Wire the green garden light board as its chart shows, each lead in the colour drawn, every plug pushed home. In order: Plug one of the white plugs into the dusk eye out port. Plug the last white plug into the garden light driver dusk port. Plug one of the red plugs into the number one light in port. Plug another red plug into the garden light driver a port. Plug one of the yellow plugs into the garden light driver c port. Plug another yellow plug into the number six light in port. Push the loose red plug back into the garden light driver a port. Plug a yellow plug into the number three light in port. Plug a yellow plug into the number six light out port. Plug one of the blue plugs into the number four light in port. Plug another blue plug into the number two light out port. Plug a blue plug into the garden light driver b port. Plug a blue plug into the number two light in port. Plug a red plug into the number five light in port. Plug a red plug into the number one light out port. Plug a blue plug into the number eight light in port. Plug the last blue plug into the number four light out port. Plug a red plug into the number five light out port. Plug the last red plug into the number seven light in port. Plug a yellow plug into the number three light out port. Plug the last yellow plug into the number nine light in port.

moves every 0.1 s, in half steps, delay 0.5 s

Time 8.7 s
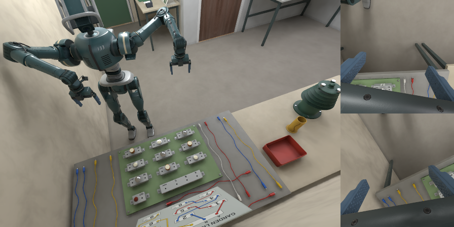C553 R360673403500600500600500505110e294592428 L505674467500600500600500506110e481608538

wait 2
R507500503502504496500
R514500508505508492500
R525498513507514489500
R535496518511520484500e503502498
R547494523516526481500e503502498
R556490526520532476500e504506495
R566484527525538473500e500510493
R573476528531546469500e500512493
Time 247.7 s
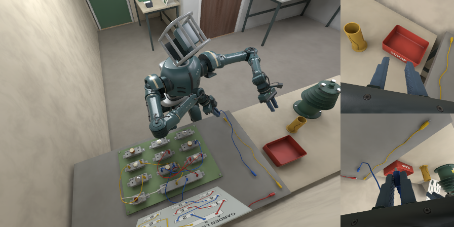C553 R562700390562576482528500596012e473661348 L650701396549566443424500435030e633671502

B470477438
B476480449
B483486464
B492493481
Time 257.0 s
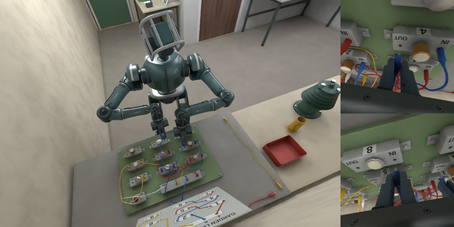C553 R471731368520579442595500533012e387678387 L505730354508585447599500516012e572681408

R501528502 L499522506481500500500
R501516502 L498514501
R500512500 L500512500
R500512500503500501500 L498512501
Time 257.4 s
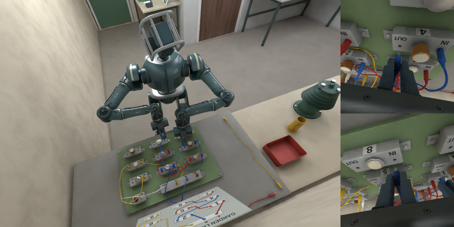C553 R471731368520579442595500533012e387678387 L505730354508585447599500516012e572681408

L499508503503500501500
hold
hold
R499512503503500501500 L499512503
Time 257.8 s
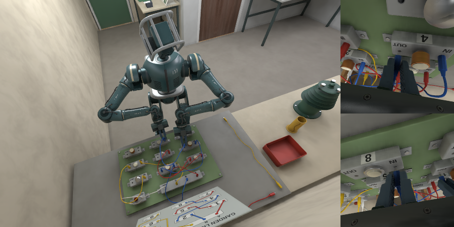C553 R471735368523575438594498533012e386682388 L505734355509578438599501516012e573685409

R499518503506500501500 L498518504506500501500
R500524504 L498524504
R499526506508500502500 L499526506508502502500
R499526506 L499526506
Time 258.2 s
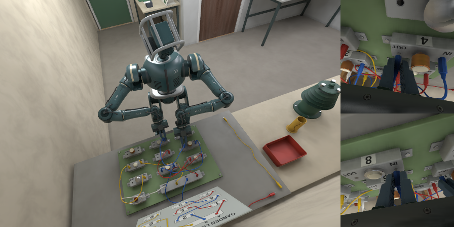C553 R471736368522576439595498533012e386682388 L505735355509578438599501516012e573685409

L499520506507500500500
hold
hold
R499508503503498501500 L499506503503502501500e502494499
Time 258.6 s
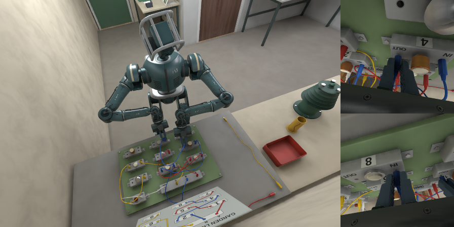C553 R471737368522576439595498532012e386683388 L505735355509578438599501516012e573686409

R500500500500498500500 L498498501498502501500
R500498500500500500500 L500496500498500501500
hold
hold
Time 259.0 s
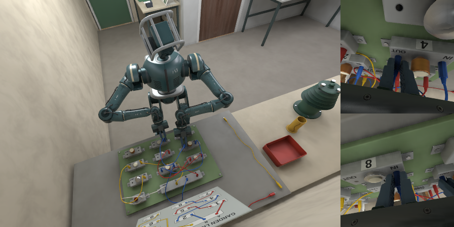C553 R471738368522576439595498532012e386684388 L505737355509578438599501516012e573687409

hold
hold
R500498500499500498510 L498496501499500498510
R500498500499500498509 L498496501499500498509
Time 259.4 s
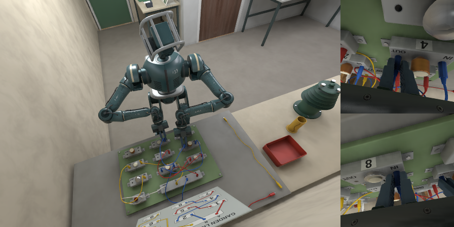C553 R471738368523576439594498533012e386684388 L505737355509578437599501515012e573686409

R501498502500500500500
hold
L502502499
hold
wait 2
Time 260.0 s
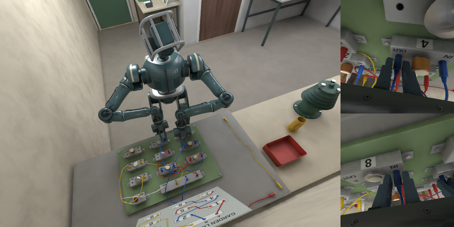C553 R471738368523575438595498532020e386684389 L505736355509578437599501516018e573686409

hold
R497492507 L499490506
R495482510e497486499 L498480513
R493474516e494482499 L498472515
R493474516e497484499 L497466518
R495482510 L496438521
R499486503 L500406523500500500509
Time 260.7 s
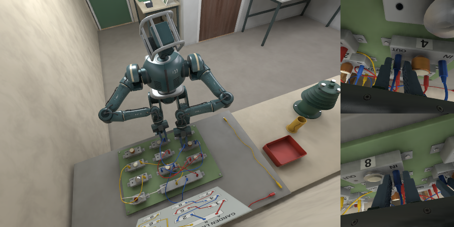C553 R471737368523576439595498532021e386684388 L505736355509577437599501516021e573686409

R504454500 L513386525e517438501
R508414498501502497511 L532384525500502500500
R498386489503516489500 L560394524
R483384480506530480500 L585412523501504497500
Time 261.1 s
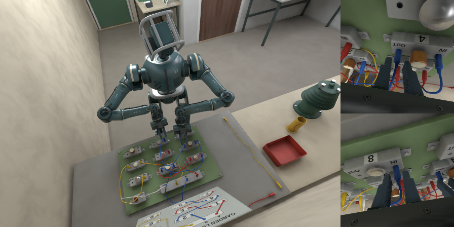C553 R470733371523576439595498533021e385681388 L505731358509577437599501516021e573683409

R458394470510540470500e452456525 L605432522
R433410464510544466500 L615450523502504499500
R411426463509548461500 L622466523500504500500
R401444465510552459500 L625482524500504500500
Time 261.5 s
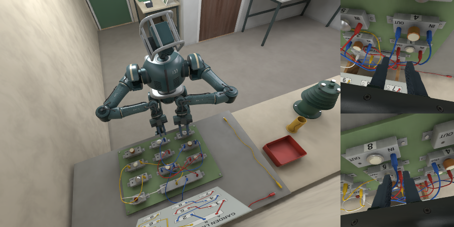C553 R471726371523575439595498532021e385676387 L506712362509577437599501515030e577672410

R396462468512552458500 L627492523502504499500
R395476471512552458500 L628500525501504497500
R398486469510552459500 L625508524
R398494464509552457500 L625516524500502500500
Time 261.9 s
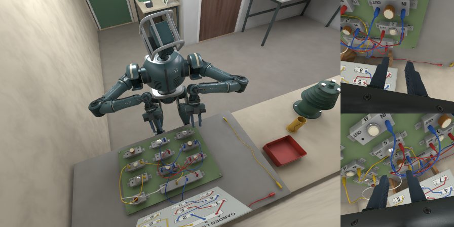C553 R463701366521575437597477506032e376667392 L527694368507578437599501512030e594666425

R398500457509550457500 L616528520502502499500
R400502451508548460500 L601536520502502499500
R403506449508544464500 L583542517500502500500
R409510451506536468500 L567540513
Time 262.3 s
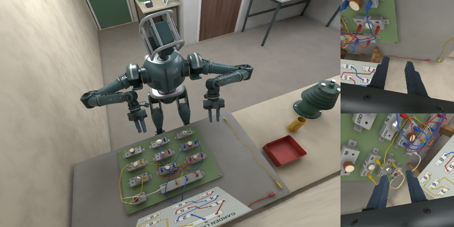C553 R442691359521574435581450469032e358667410 L554691373505578437600501509030e609667453

R419512456504528476500 L537526507
R430514463504520483500
R459510479502512492500
R486504492500504496500 L500500500
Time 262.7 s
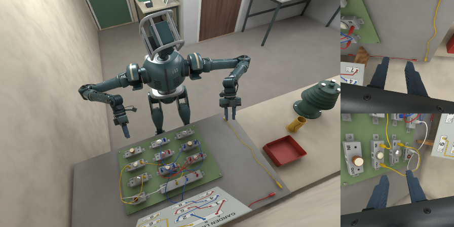C553 R423691352519572433551434444032e349668428 L576695377504578437600500507030e612667477

hold
hold
R500500500
hold
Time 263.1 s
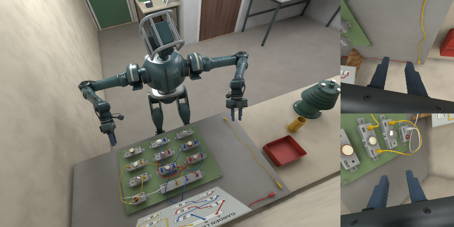C553 R403693341518571432519430431032e346667436 L587702379504577437600501506030e611666485

hold
R502498499
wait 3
B501501502
B502502508
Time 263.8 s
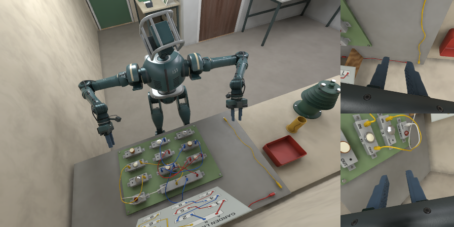C553 R401694340518571432517429431032e346667437 L587702379504577437600500507030e611666485

B503503516
B504504525
B506506534
B508508542
B509510549
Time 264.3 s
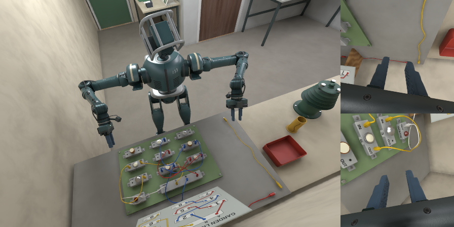C553 R402693340518571432517429431032e346667436 L588702380504577437600500507030e611666485

B510511556
B511512563
B512513569
B513514574
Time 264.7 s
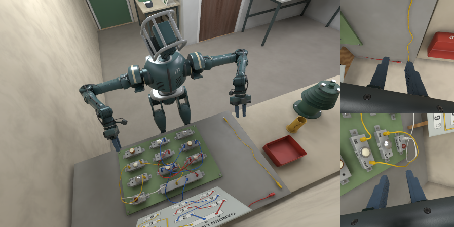C553 R415693333523571433522429433032e351667426 L598702387509577437599500515030e612666492

B514515579
B514516582
B514516584
B515517585
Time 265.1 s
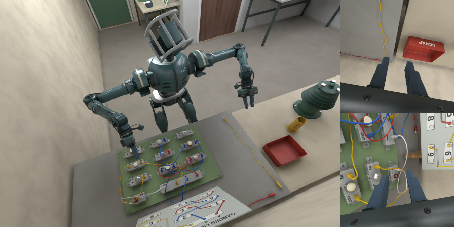C553 R446693321534571438533429438032e366667404 L617702406520577440595500531030e613666511

B515517586
B515517586
B514516585
B514516582
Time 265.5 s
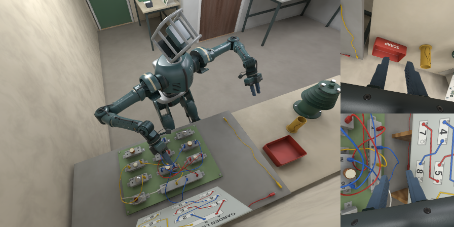C553 R484694314546571446545429445032e392667377 L634702431531577445587500550030e610666536

B514515580
B514514576
B513513571
B511513565
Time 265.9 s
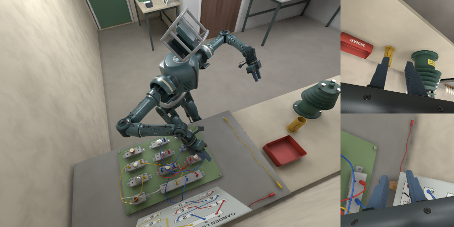C553 R538693318559571461559429460032e428667355 L650702472545577456570501572030e599666563

B510512559
B509510552
B508508545
B507507537
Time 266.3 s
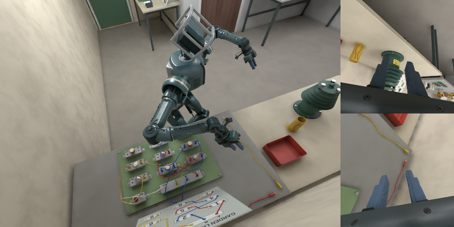C553 R580693332566571476566429475032e465667343 L654702507554577467552501586030e583666585

B505505529
B504504520
B502502511
hold
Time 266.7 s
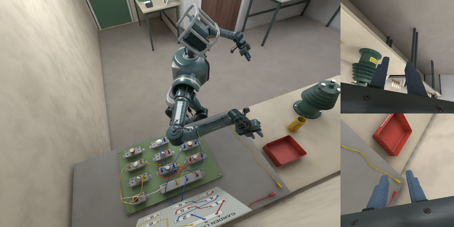C553 R608693348569571487569429486032e494667340 L652702533559577476537501593030e568666599

hold
hold
hold
hold
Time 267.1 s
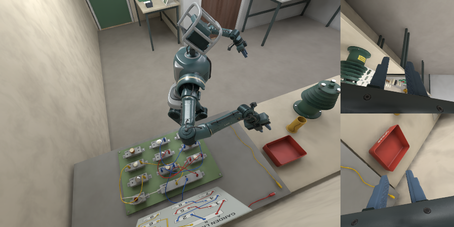C553 R620693357570571492570429491032e509667340 L650702545560577481529501596030e560666605

R512514469509508499500
R525528438517518497500
R535538415526528496500
R539540408534536493500
R537542404540542492500
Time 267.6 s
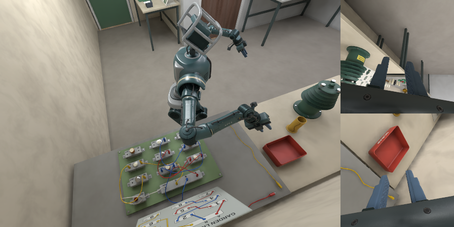C553 R620693357570571492570429491032e510667340 L649702545560577481529500596030e559666605

R533544405541546491500
R524542405544546492500
R517542405546548491500
R507540404546548491500
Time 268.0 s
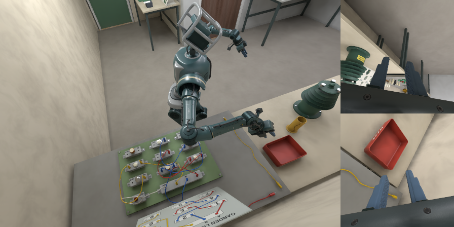C553 R624698347571570492567430476032e511668340 L649702545560577481529500596030e559666605

R497540403546548491500
R487540402545548489500
R481542404545546489500
R478546403543544490500
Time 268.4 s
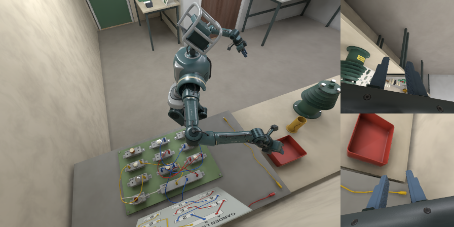C553 R631706329572569490553438442032e517670339 L649702545560577481529500596030e559666605

R477552406541540491500
R480564421535534492500
R484576439526528493500
R491578466516518495500e534532510
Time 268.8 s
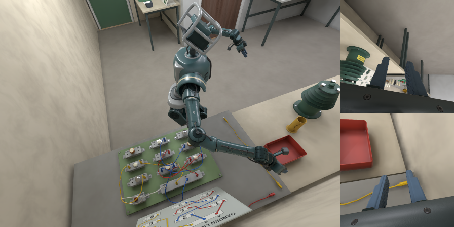C553 R631716307573568488519464409032e520673340 L649702545560577481529500596030e559666605

R497570488
R501542497
hold
hold
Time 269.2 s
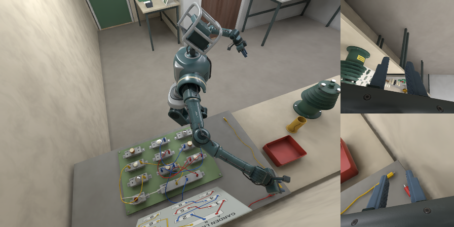C553 R626727288574566487490493401032e527679341 L649702545560577481529500596030e559666605

hold
hold
R500500500
R499500498
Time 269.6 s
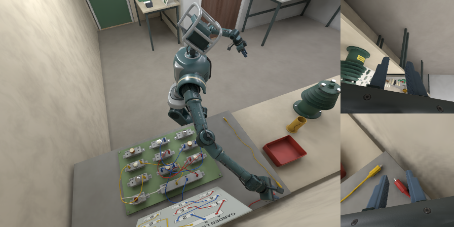C553 R625741284574565486482500402032e533685343 L649702545560577481529500596030e559667605

hold
hold
hold
R497512502500502500500
R494524501
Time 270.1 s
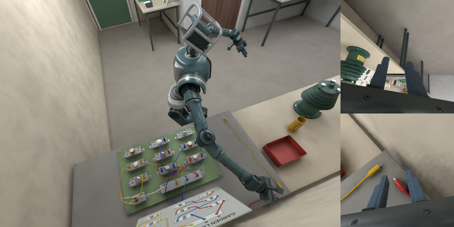C553 R625741284574565486482500402032e533685343 L649702545560577481529500596030e559667605

R494532499500502500500
R499530498
R500526500
R500520500
R500510500
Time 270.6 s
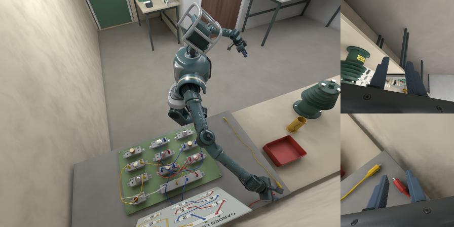C553 R625741284574565486482500402032e532685343 L649702545560577481529500596030e559667605

R500506500
R500506500501500502500
hold
hold
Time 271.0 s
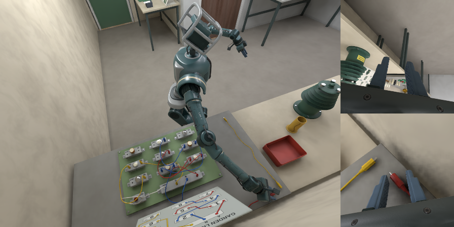C553 R624748284574566485481500402032e534688344 L649702545560577481529500596030e559667605

R500506500500500500468
hold
hold
hold
